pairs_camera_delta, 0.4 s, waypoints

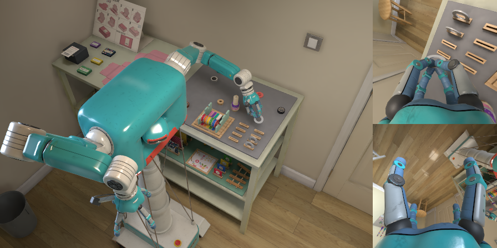R -156 263 1018, 3 66 75, 55 -64 53, 126, tips 0 -73 123, 72 0 123, 0 72 123, -72 0 123. L 362 -45 1766, 40 86 32, -83 49 -27, 2, tips 0 8 122, 8 0 122, 0 -8 123, -8 0 122. Base. Camera 1443, -3 -66 -75

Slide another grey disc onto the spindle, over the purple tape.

R: rotation rx=+0.0 ry=+0.0 rz=+0.0 index index_x=+0 index_y=+0 index_z=+0 ring ring_x=+0 ring_y=+0 ring_z=+0 | L: position x=-14 y=-55 z=+17 rotation rx=-20.2 ry=-13.3 rz=-10.4 grip=-2 thumb thumb_x=+0 thumb_y=-9 thumb_z=-5 index index_x=-15 index_y=+0 index_z=-9 middle middle_x=+0 middle_y=+15 middle_z=-9 ring ring_x=+15 ring_y=+0 ring_z=-9 | base forward=+0 left=+0 turn_left=+0.0
